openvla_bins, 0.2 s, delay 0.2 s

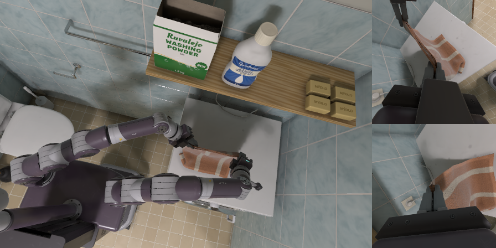R 247 145 990, 24 -37 90, -42 80 44, 8. L 34 89 981, 59 41 69, -78 52 35, 9. Camera 2062, 11 -31 -95

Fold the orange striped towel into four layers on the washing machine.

126 135 106 128 128 128 23 126 136 108 127 130 132 21
